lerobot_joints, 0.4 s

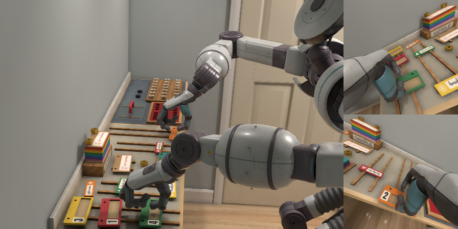R joints 127 51 -98 130 49 -75 92, 663 -95 24, 0 14 -99, 100 -6 -1, 12, tips 24 36 134, 26 81 136, 9 54 93. L joints -41 97 70 110 75 -47 36, 716 471 22, 0 -14 -99, -100 -2 0, 12, tips 24 -35 133, 26 -81 135, 9 -54 93. Torso joints 283. Base. Camera 616 1489 681, 3 -94 -35, -100 -5 4
{"right_j1.pos": 126.6, "right_j2.pos": 51.3, "right_j3.pos": -97.6, "right_j4.pos": 129.8, "right_j5.pos": 49.2, "right_j6.pos": -74.5, "right_j7.pos": 92.0, "right_grip.pos": 10, "right_thumb_x.pos": 24.2, "right_thumb_y.pos": 35.5, "right_thumb_z.pos": 133.6, "right_index_x.pos": 25.7, "right_index_y.pos": 81.3, "right_index_z.pos": 135.5, "right_middle_x.pos": 8.9, "right_middle_y.pos": 54.4, "right_middle_z.pos": 92.6, "left_j1.pos": -41.0, "left_j2.pos": 97.0, "left_j3.pos": 69.5, "left_j4.pos": 109.5, "left_j5.pos": 74.8, "left_j6.pos": -46.5, "left_j7.pos": 36.5, "left_grip.pos": 10, "left_thumb_x.pos": 23.8, "left_thumb_y.pos": -35.1, "left_thumb_z.pos": 132.9, "left_index_x.pos": 26.0, "left_index_y.pos": -81.4, "left_index_z.pos": 135.5, "left_middle_x.pos": 8.6, "left_middle_y.pos": -54.3, "left_middle_z.pos": 92.5, "t1.pos": 283.3, "forward.pos": 0.0, "left.pos": 0.0, "turn_left.pos": 0.0}

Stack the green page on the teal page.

{"right_j1.pos": 126.6, "right_j2.pos": 51.3, "right_j3.pos": -97.6, "right_j4.pos": 129.8, "right_j5.pos": 49.2, "right_j6.pos": -74.5, "right_j7.pos": 92.0, "right_grip.pos": 10, "right_thumb_x.pos": 24.2, "right_thumb_y.pos": 35.1, "right_thumb_z.pos": 133.6, "right_index_x.pos": 25.5, "right_index_y.pos": 81.3, "right_index_z.pos": 135.4, "right_middle_x.pos": 8.9, "right_middle_y.pos": 54.4, "right_middle_z.pos": 92.7, "left_j1.pos": -41.6, "left_j2.pos": 97.1, "left_j3.pos": 68.6, "left_j4.pos": 109.5, "left_j5.pos": 73.8, "left_j6.pos": -45.2, "left_j7.pos": 37.2, "left_grip.pos": 10, "left_thumb_x.pos": 23.8, "left_thumb_y.pos": -35.8, "left_thumb_z.pos": 133.0, "left_index_x.pos": 26.0, "left_index_y.pos": -79.4, "left_index_z.pos": 135.5, "left_middle_x.pos": 8.6, "left_middle_y.pos": -54.0, "left_middle_z.pos": 91.8, "t1.pos": 283.3, "forward.pos": 0.0, "left.pos": 0.0, "turn_left.pos": 0.0}
